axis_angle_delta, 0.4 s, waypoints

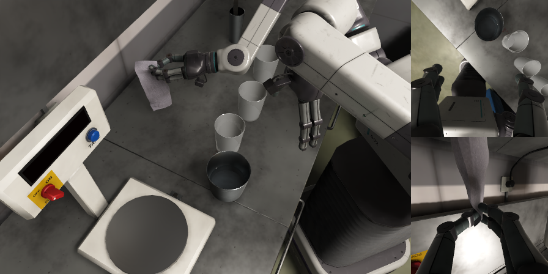R 700 -437 206, 91 -37 -18, 37 93 0, 0, tips 0 -8 147, 12 5 148, -12 5 147. L 484 -79 321, 0 0 -100, 0 -100 0, 126, tips 0 75 145, 12 -74 147, -12 -74 147. Camera 798 260 854, -19 -54 -82, -94 34 0

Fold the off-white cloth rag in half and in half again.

right position: -0.4 -0.6 -0.8; rotation: 0.82 0.04 0.57 2.6; thumb: 0.0 1.2 -0.5; index: 0.0 -1.0 -0.4; middle: 0.0 -0.9 -0.4
left position: 0.0 0.1 0.0
